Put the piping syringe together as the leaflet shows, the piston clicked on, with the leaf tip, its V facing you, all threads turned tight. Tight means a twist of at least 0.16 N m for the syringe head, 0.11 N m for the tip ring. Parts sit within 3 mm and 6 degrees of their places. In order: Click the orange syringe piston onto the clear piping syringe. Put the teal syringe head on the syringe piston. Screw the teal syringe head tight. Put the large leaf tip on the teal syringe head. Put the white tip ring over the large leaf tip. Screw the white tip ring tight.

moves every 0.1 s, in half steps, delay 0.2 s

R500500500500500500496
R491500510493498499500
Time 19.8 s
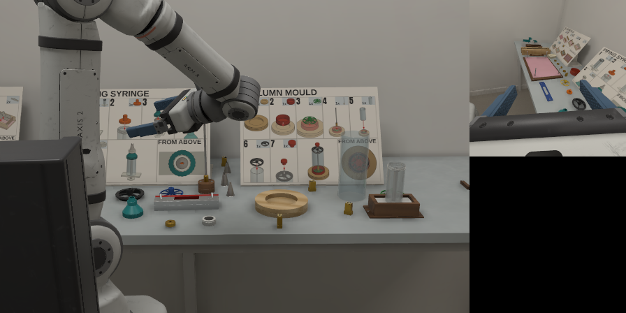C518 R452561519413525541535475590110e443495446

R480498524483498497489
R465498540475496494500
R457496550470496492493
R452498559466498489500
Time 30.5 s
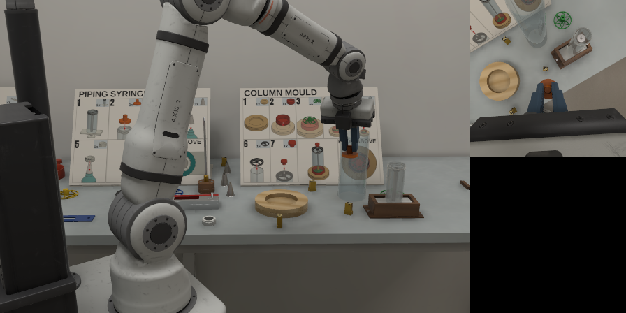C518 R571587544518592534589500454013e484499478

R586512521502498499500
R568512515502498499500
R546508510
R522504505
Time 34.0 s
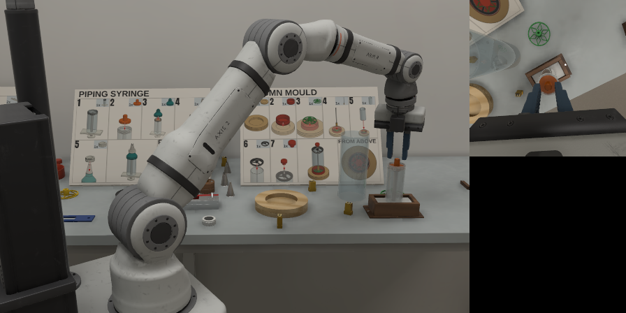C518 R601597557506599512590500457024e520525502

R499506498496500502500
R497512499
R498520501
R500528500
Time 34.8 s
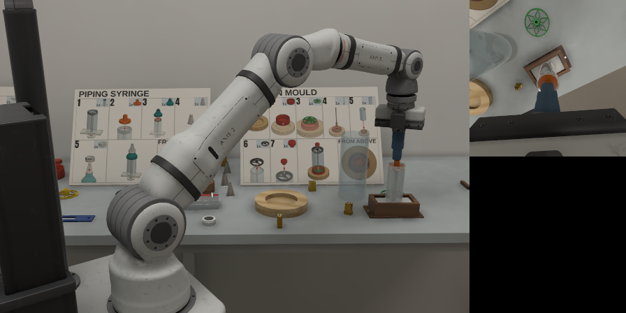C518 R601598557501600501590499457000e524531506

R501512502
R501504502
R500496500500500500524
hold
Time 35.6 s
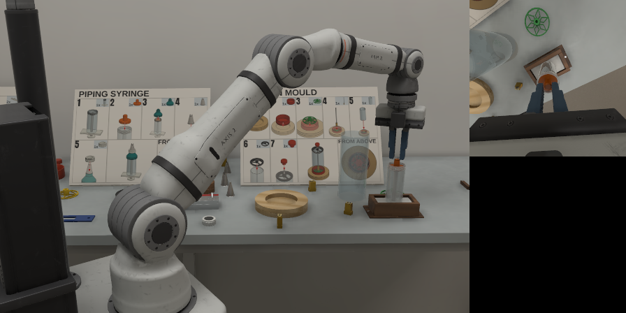C518 R601598557500600500590500457018e524531506

R500500500
R500510500
R500520500500500500485
R500516500
hold
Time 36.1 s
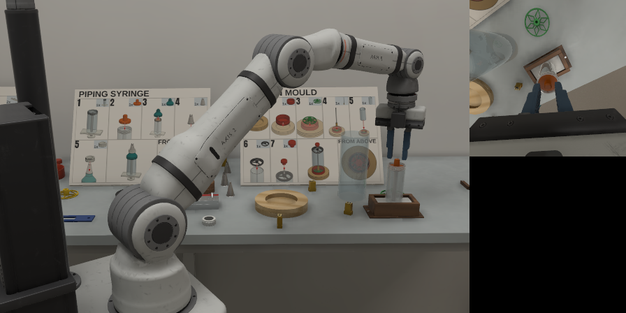C518 R601598557500600500590500457024e524531506

hold
hold
R500496500500500500496
R500494500500500500504
R500492500
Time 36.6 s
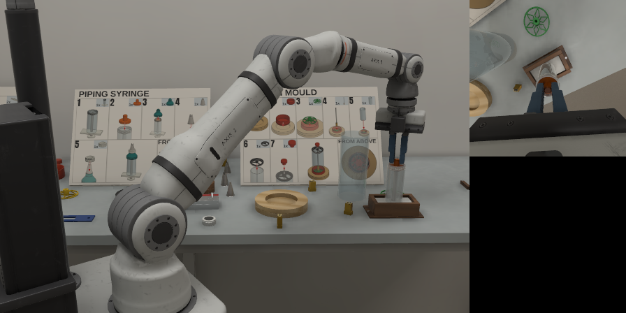C518 R601601557500600500590500457013e524531507

R499490498
hold
hold
hold
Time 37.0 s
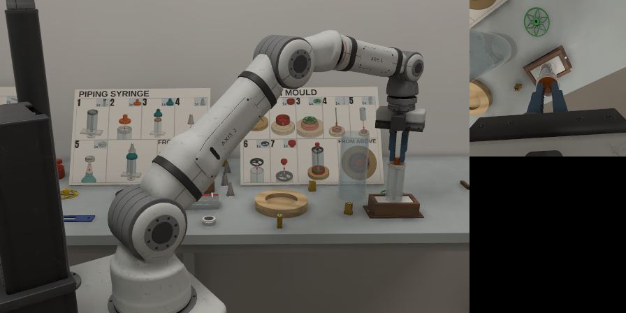C518 R602599557500600500590500457013e524531507

R498504501
R498508501
R500508500
R500504500500500500511
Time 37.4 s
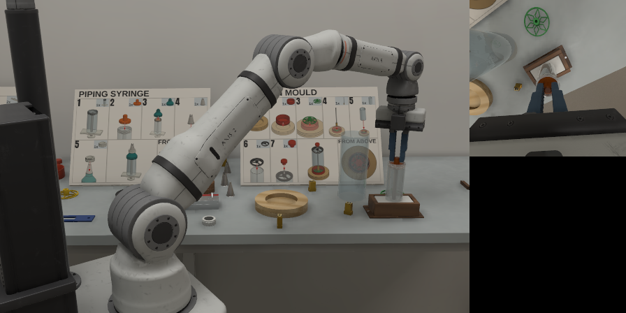C518 R601600557500600500590500457013e524531507

hold
hold
hold
R499498498
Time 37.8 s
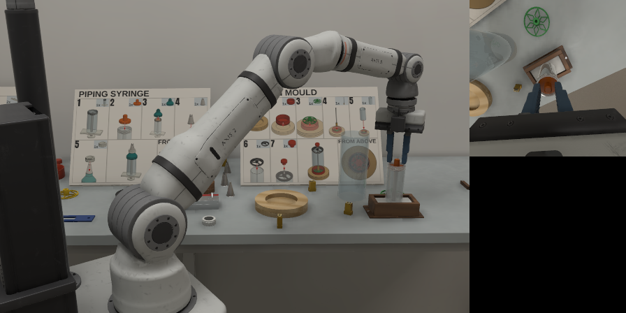C518 R601600557500600500590500457024e524531507

R495478498500496500500
R485458500502490499505
R451456502504482494500
R420468503508474488509
R404478501512470482500
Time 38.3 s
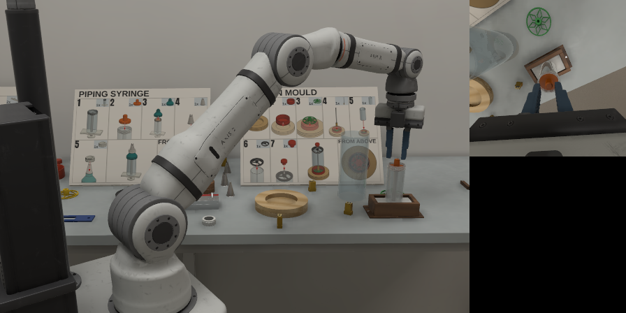C518 R600596557500600501591500460024e523529506

R405488503514470478503
R410498505516472477500
R410500505516474477504
R408502504516472477500
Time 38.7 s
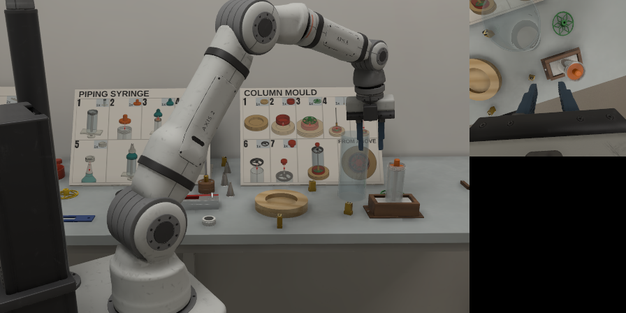C518 R583592558512599509597490478036e504512498

R401502503514470478504
R394504503510470483500
R387504502504470489504
R385506503499468494500
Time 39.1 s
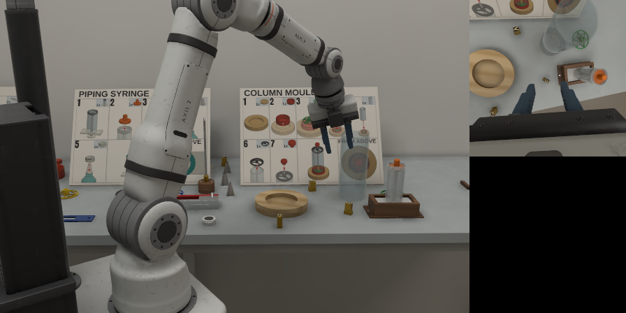C518 R563592560525594524597475496044e486501488

R384508501498466496504
R384508501497466497500
R384508501497468499504
R384510501497468499500
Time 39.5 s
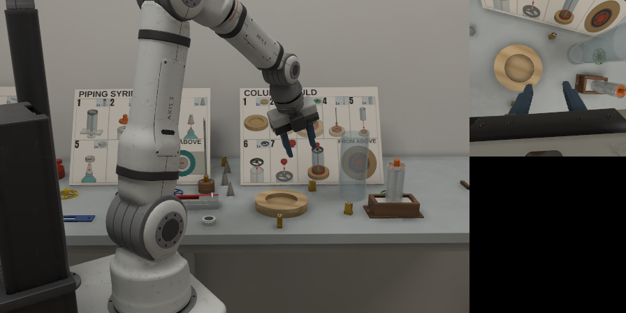C518 R539594561525592531593468518052e473497479

R384510501497468499504
R384512501497466499500
R383516502498466501504
R384520501498466501500
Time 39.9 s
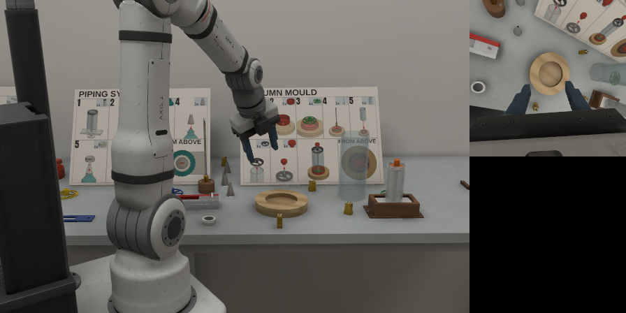C518 R515596561520592534586467539060e465496471

R384520501498466501504
R384524499496466502500
R384526499493468503500
R390530499484468503500
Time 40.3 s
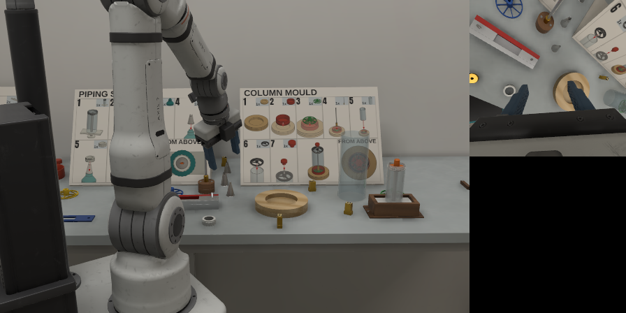C518 R491600562512592537573466559068e461495466

R395530496477470504500
R402530496473470503500
R407530493470472502503
R410532494470472500500
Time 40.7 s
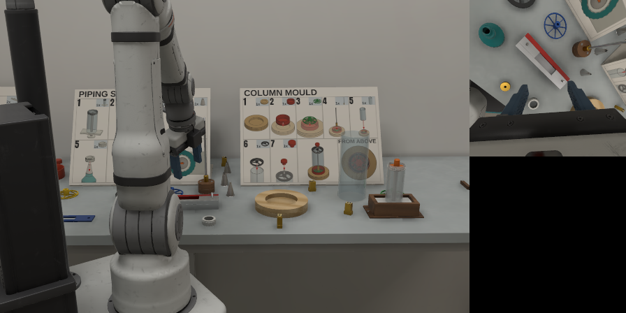C518 R469606562504595530558474577068e461495469

R408534495471472498500
R406532496475472498500
R409530497479474498500
R429524497487478499500
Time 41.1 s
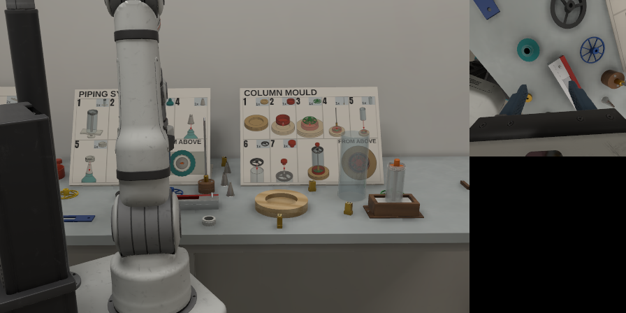C518 R449612561500600510541491591071e458497482

R452518500494484501500
R475508502
hold
R498500501
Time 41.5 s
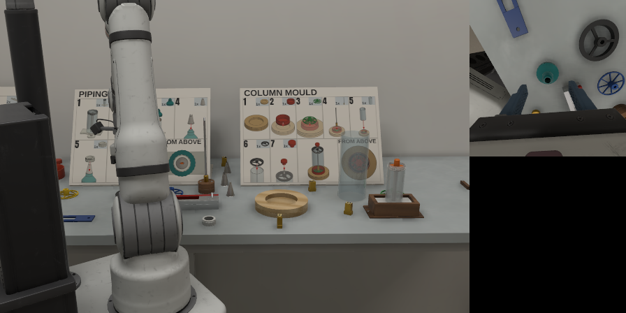C518 R434617560500600500526500597071e453499491

hold
R500504500
R502516499
R506532499
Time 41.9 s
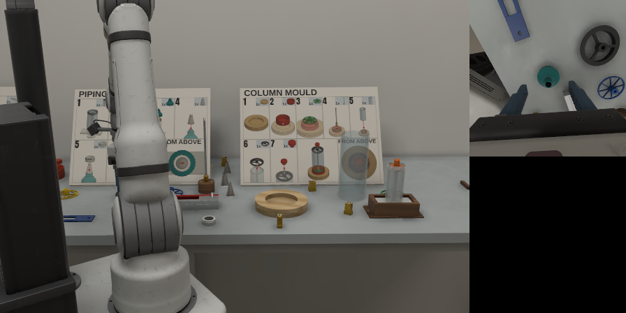C518 R433618560500600500525500597071e452500492

R506546499
R504552500
R503548501
R502540499
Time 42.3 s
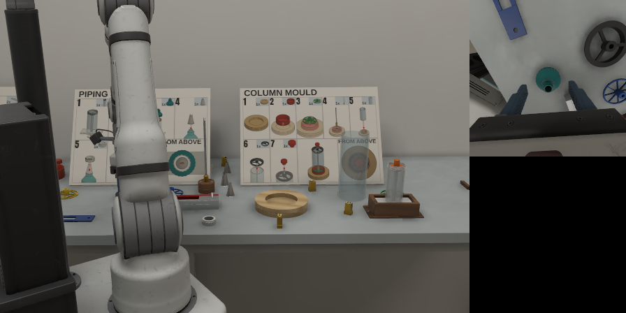C518 R434625560500600500525500597071e451501496

R500532500
R500526500
R500514500
hold
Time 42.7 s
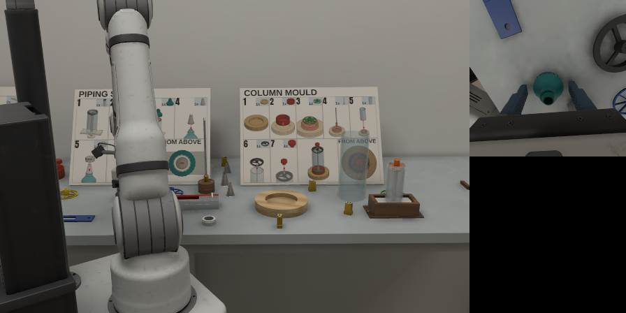C518 R434633560500600500525500597071e450504502

hold
R500500500500500500476
hold
hold
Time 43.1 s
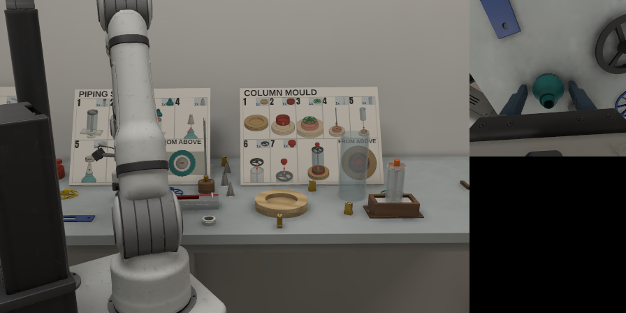C518 R434634560500600500525500597071e449504503

hold
hold
hold
R500496500
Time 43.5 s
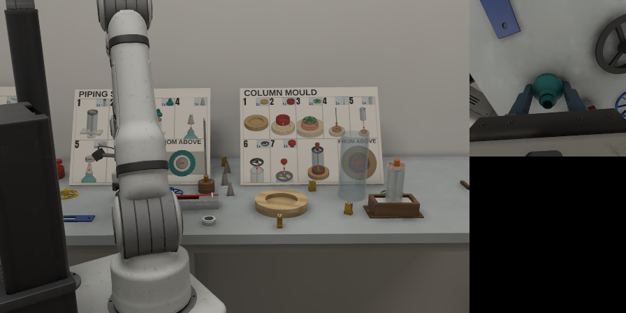C518 R434634560500600500525500597051e449504504

R500478500
R500458500
R500450500
R500456500
R500474500
